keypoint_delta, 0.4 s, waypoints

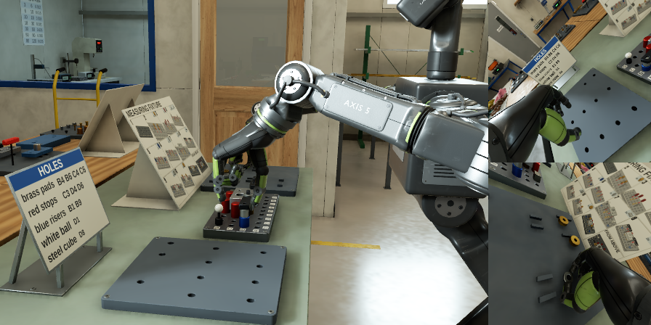R -3 403 1625, -1 100 0, -75 -1 -66, 9, tips 18 29 107, 18 63 108, 7 44 65, -10 41 58, -21 41 53. L -5 243 797, 0 100 0, 95 0 -32, 28, tips 15 -17 124, 15 -77 125, 6 -43 75, -10 -40 66, -22 -39 60. Base. Camera 399, 0 22 97, 100 -2 0

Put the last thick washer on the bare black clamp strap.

R500491496493500493507500505t500505498i501493497m500501499r500501499l500501498 L500500500t500500500i500499500m500500500r500500500l500500500 B500500500
